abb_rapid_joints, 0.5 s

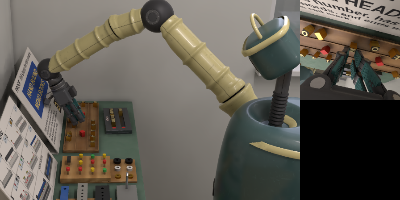R joints 133 12 1 80 -18 -81 -11, 766 -366 50, -46 -10 -88, 21 -98 0, 16. Torso joints 443. Base. Camera 214 1326 997, 14 -89 -43, -98 -18 5
MoveAbsJ [133.3,12.0,1.3,80.1,-17.8,-80.6,-10.6], vmax, fine, tool0;
g_MoveTo 16.0;
Set_torso [443.5];
Set_base [0.0,0.0,0.0];

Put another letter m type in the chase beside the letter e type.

MoveAbsJ [134.9,11.9,1.1,79.6,-17.3,-82.6,-10.7], vmax, fine, tool0;
g_MoveTo 0.2;
